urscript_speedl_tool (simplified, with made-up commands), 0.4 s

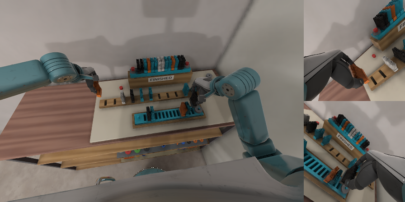R 200 424 317, -1 100 0, -14 0 99, 29, tips 15 17 124, 16 76 125, 6 45 63. L -269 419 377, 0 100 0, 15 0 -99, 29, tips 15 -17 124, 15 -76 125, 6 -45 63. Base. Camera 1369, 0 82 57, 100 0 0

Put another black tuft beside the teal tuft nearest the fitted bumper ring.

right: speedl(in_tool([-0.002, -0.003, 0.121, 0.00, 0.00, 0.00]), a=5)
right: rq_move(219)
right: set_thumb([0.000, 0.000, 0.000])
right: set_index([0.000, 0.000, 0.000])
right: set_middle([0.000, 0.000, 0.000])
left: speedl(in_tool([0.000, 0.000, 0.000, 0.00, 0.00, 0.00]), a=5)
left: rq_move(220)
left: set_thumb([0.000, 0.000, 0.000])
left: set_index([0.000, 0.000, 0.000])
left: set_middle([0.000, 0.000, 0.000])
set_base([0.000, 0.000, 0.000])
